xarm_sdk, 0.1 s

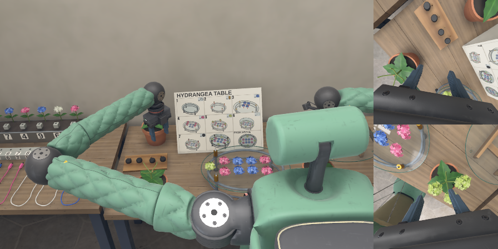R 523 -179 248, 0 0 -100, 70 -72 0, 60. L 658 448 232, 0 0 -100, 68 -73 0, 60. Camera -555 257 1168, 80 5 -59, 1 -100 -7
right.set_servo_cartesian([522.7, -179.4, 247.7, 179.7, -0.1, 44.1])
right.set_gripper_position(462)
left.set_servo_cartesian([658.2, 447.8, 231.7, -180.0, 0.0, 42.7])
left.set_gripper_position(461)

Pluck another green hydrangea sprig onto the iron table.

right.set_servo_cartesian([522.2, -179.2, 243.0, 179.7, -0.1, 44.1])
left.set_servo_cartesian([658.1, 447.2, 231.9, -180.0, 0.0, 42.7])
